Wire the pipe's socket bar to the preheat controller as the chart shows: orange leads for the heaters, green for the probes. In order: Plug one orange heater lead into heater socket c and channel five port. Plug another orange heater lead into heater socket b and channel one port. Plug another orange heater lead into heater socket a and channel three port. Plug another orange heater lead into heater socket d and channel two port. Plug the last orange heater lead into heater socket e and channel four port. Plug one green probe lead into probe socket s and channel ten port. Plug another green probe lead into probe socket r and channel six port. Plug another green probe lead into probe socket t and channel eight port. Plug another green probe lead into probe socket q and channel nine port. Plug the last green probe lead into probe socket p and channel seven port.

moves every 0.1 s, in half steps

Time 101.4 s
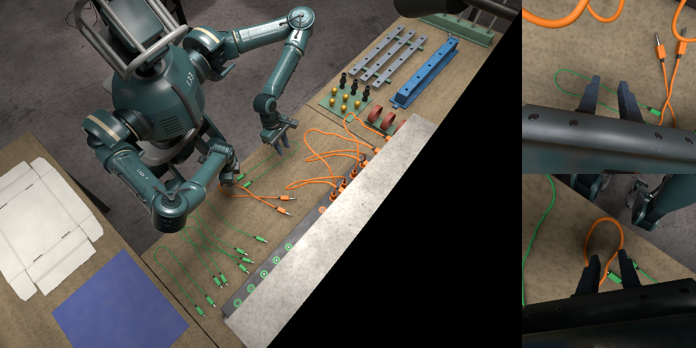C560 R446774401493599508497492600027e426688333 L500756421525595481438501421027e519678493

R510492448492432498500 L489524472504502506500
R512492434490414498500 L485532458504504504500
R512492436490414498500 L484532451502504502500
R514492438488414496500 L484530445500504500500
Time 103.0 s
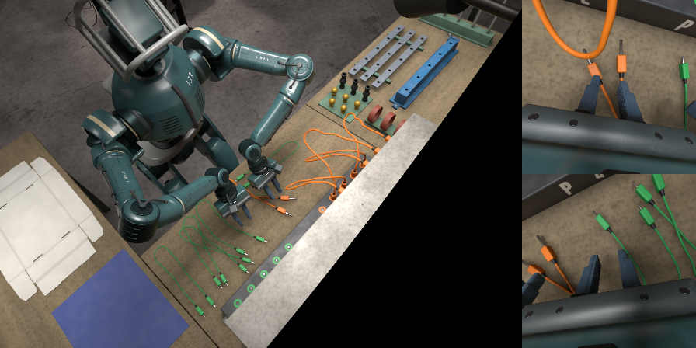C560 R463770358529591470421505439027e412677323 L492771383535588468431501428027e515692453

R513500484484476497500 L498502488496500496500
R506500492
R504498496
R500500498500500500500 L500500500
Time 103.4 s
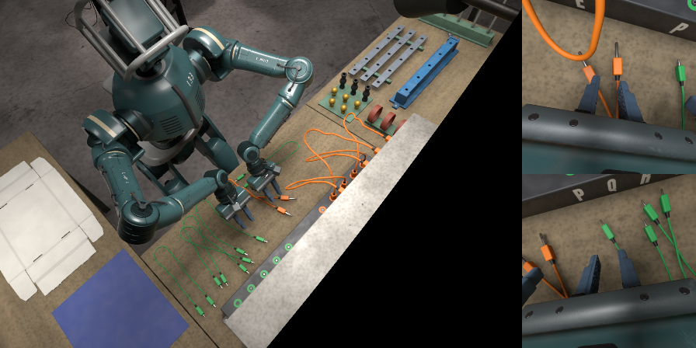C560 R465769356536587466431500427027e412677323 L491772381537586466431501428027e515692451

hold
R496500500 L500500500500498500500
R486500490e476512485 L500500502502488502500
R477500477e457520475 L500500506502476504500
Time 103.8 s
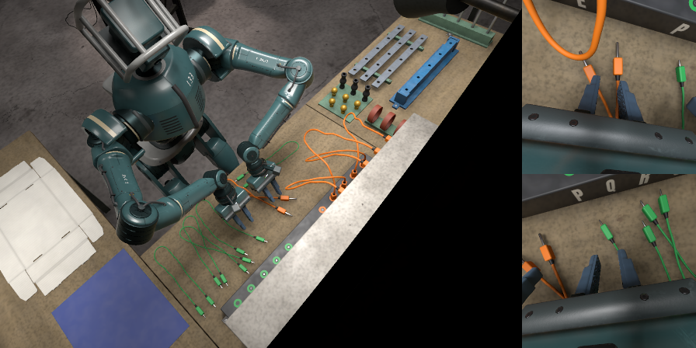C560 R464769355536587466431500427027e410678321 L491772381538587467433501426027e515693451

R473502471e453514474 L500500510502456504500
R477500475 L502500514502438502500
R486500486 L499500516502432500500
L499500516500440496500
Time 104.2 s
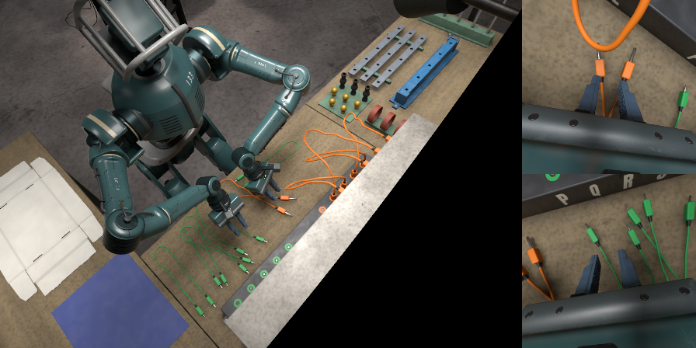C560 R460769350536587466431500427027e402680317 L491772384546587485467501406027e512696445

L500500512500458496500
L502500506498472496500
L500500502498486498500
hold
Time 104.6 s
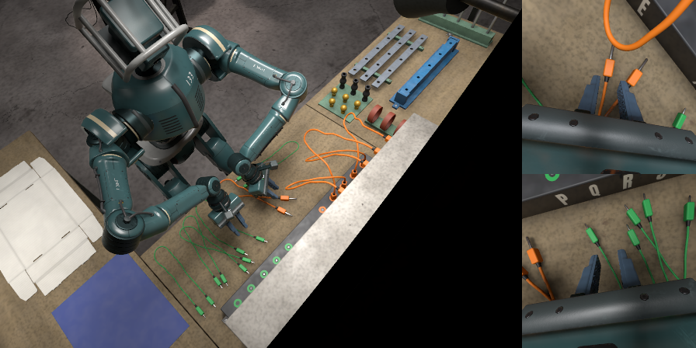C560 R460769350536587466431500427027e403680317 L491772385551586495489500401027e509699442

hold
hold
L512510498
L526520499
L532532499502498500500
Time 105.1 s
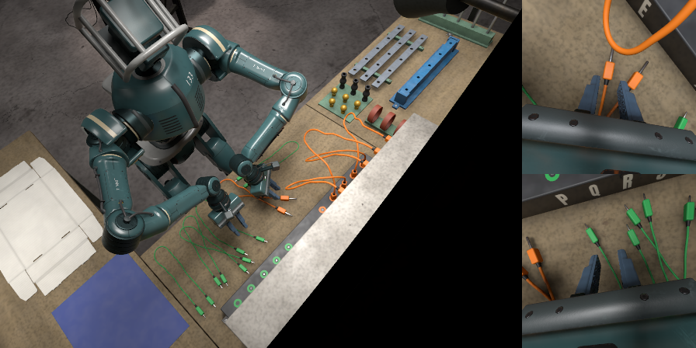C560 R460769350536587466431500427027e403680317 L494773385551586495489500401027e510699442

L532538497
L522540497
L516534499
L508524500
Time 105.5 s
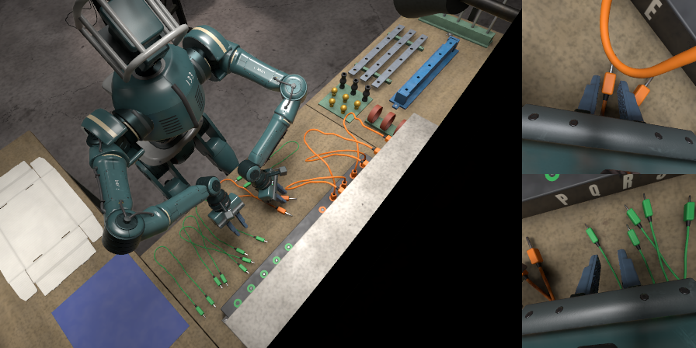C560 R460769350536587466431500427027e403680317 L499781385551586496490501401027e510703443

L502516500498500500473
L500508500
hold
hold
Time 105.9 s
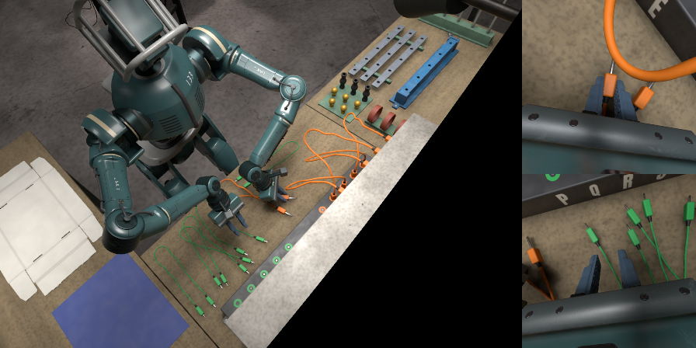C560 R460769350536587466431500427027e403680318 L499783385551586496490501401016e509704444

R502502500 L500502498
R512502512500496500500 L498490500
R525502527500494500500 L496476506498500502500
R548502548500488500500 L491456520492508506500
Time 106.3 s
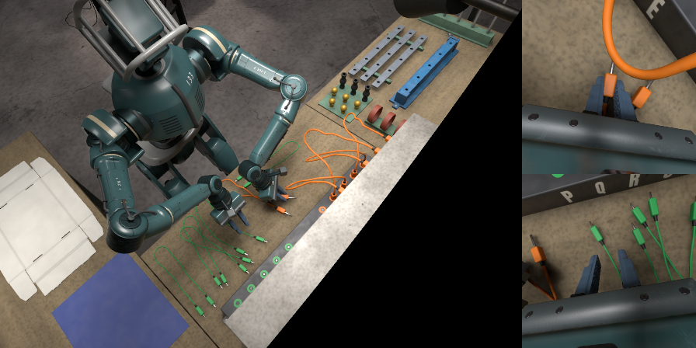C560 R462770352537587467433500426027e406680319 L499781385551586495490500401015e510703444

R566502566500484500500 L489446534482520511500
R577504581500480500500 L499452540467534515500
R581506583500478500500 L507468542459542517500
R574506574500480498500 L511480534460542515500
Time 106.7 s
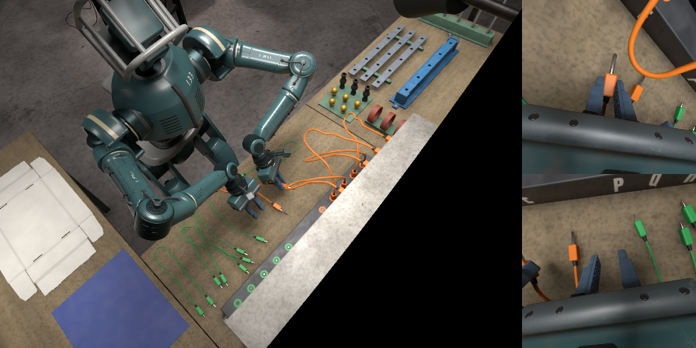C560 R477771367540587472443500418027e421683328 L498772393539587468470479407015e519696466

R558508560500484498500 L511486524464536509500
R539508537500490500500 L510492514474524505500
R525508523500494500500 L508496510484516503500
R512504510 L506498504492508502500
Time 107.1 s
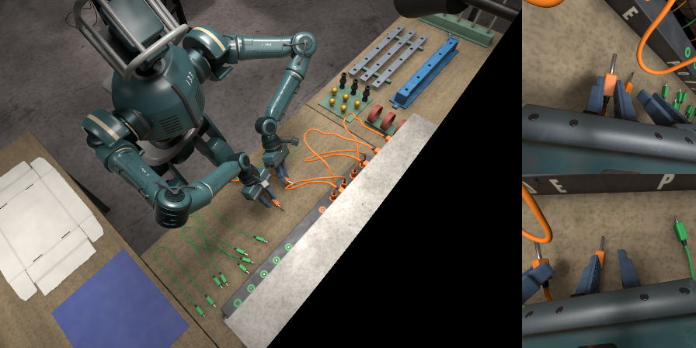C560 R486772377543587475450500413027e429686335 L500770397526579445454460421015e520696487

hold
hold
hold
hold
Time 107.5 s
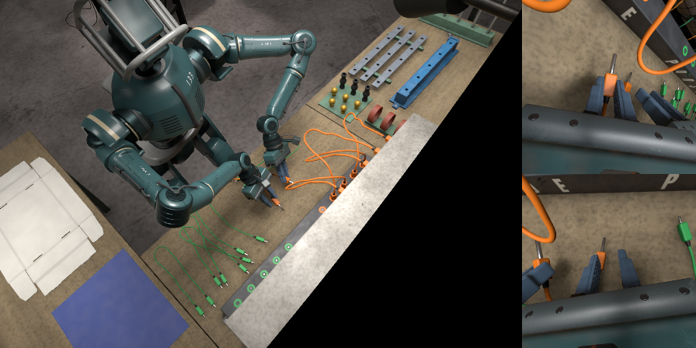C560 R486772377543587476450500413027e429686335 L500770397525579444453459422015e519696488

R500500506502510500500 L510500504
R501500516502522502500e521506525 L524500511
R501500532502542502500e539512543 L545500521e497482534
R501498542502556502500 L561500530e494478548
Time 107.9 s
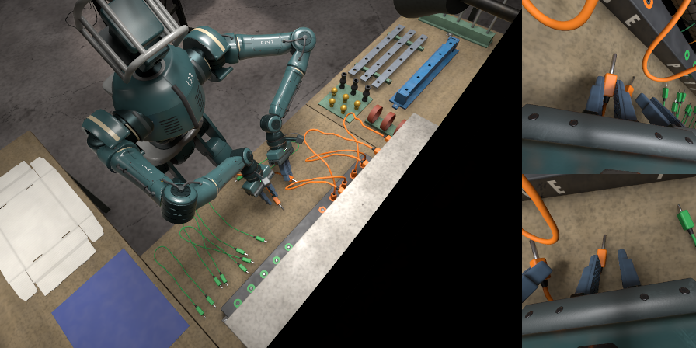C560 R486773380538588470437501422027e433687340 L505770399525579444454459422015e519695492

R501498546500560500500 L565498532e492476550
R499502542498554500500 L557500528e491490544
R499500530498540500500 L543498519e491500532
R499500518498526498500 L528500513e493504522
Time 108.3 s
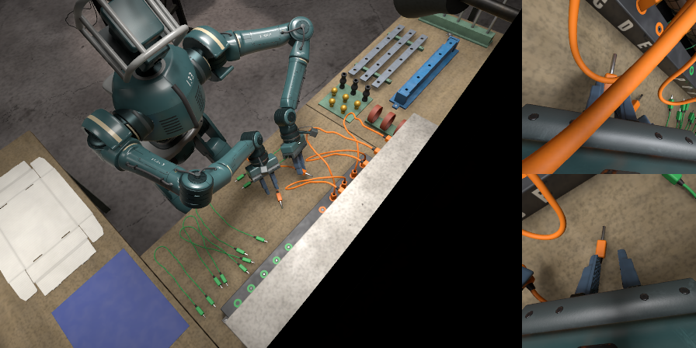C560 R486772389524588458413500450027e441692351 L516770405525579444454459422015e517692501

R500500508498512498500 L514500506
hold
hold
hold
